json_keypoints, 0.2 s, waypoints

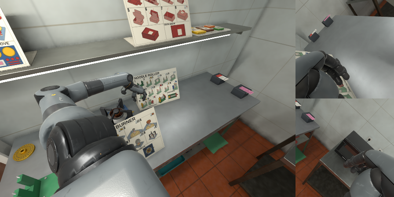R 511 -330 586, 0 0 -100, 100 0 0, 96, tips 17 -13 122, 29 106 123, 6 107 125, -18 107 121. L 401 598 195, 2 3 -100, -94 35 -1, 42, tips 17 -17 123, 26 -76 124, 6 -76 125, -13 -41 67. Base. Head 54 43. Camera 98 68 768, 43 60 -68, 81 -58 0
{"right": {"points": [510.7, -329.5, 706.0, 452.7, -329.6, 586.1, 568.7, -329.5, 586.0], "thumb": [16.8, -12.7, 121.9], "index": [29.1, 106.0, 123.5], "middle": [5.6, 107.0, 124.6], "ring": [-18.0, 106.8, 121.1]}, "left": {"points": [398.3, 594.3, 314.7, 371.4, 609.4, 194.6, 429.7, 587.4, 195.0], "thumb": [17.1, -17.0, 123.5], "index": [26.2, -75.8, 124.5], "middle": [5.6, -75.9, 124.6], "ring": [-13.1, -40.7, 66.8]}, "base": [0.0, 0.0, 0.000], "head": [0.951, 0.749]}

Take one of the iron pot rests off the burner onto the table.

{"right": {"points": [510.2, -329.5, 705.8, 452.2, -329.6, 585.8, 568.2, -329.5, 585.8]}, "left": {"points": [371.6, 615.9, 311.9, 349.8, 638.9, 192.1, 404.8, 611.9, 192.6], "thumb": [17.2, -17.0, 123.4], "index": [26.1, -76.0, 124.3], "middle": [5.6, -75.3, 124.1], "ring": [-13.0, -40.2, 66.3]}, "base": [-0.3, 0.0, 0.000]}
